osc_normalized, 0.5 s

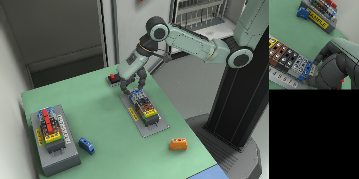R 455 -268 57, -11 4 -99, 91 -40 -12, 17, tips 21 31 148, 20 82 150, 8 54 76, -13 51 68. Base. Camera 975 228 794, -51 -48 -72, -69 73 0

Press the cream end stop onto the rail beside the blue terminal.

[-0.026, 0.013, -0.072, -0.058, -0.145, 0.002, 0.96, 0.000, 0.000, 0.000, 0.000, 0.000, 0.000, 0.000, 0.000, 0.000, 0.000, 0.000, 0.000, 0.000, 0.000, 0.000]
